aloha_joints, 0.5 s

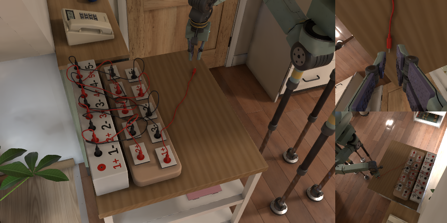R joints 87 110 -77 114 -69 96 -29, 596 -199 93, -3 -6 -100, 86 -51 0, 18. Torso joints 618. Base. Camera 1041 749 920, -23 -62 -75, -95 30 4
[1.522, 1.913, -1.347, 1.990, -1.199, 1.683, -0.515, 0.15, 0.618, 0.000, 0.000, 0.000]

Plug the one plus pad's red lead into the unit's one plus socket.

[1.498, 1.837, -1.471, 2.067, -1.303, 1.578, -0.426, 0.15, 0.618, 0.000, 0.000, 0.000]
